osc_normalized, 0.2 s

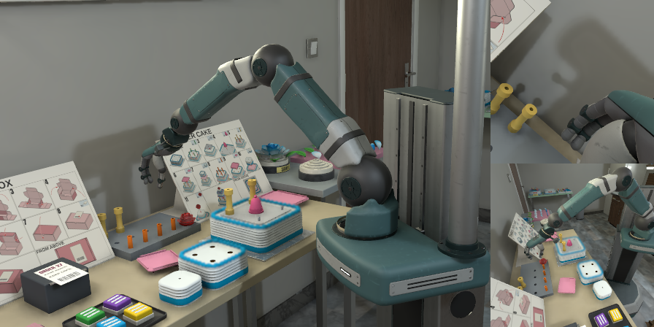R 439 -589 944, 6 -11 -99, 53 -84 13, 35, tips 15 22 124, 24 72 125, 6 72 125. Base. Camera 622 1074 1413, -26 -93 -25, -96 28 -5

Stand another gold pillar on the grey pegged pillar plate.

[0.264, -0.119, -0.047, 0.000, -0.001, 0.049, 0.27, 0.000, 0.000, 0.000, 0.000, 0.000, 0.000, 0.000, 0.000, 0.000, 0.000, 0.000, 0.000]
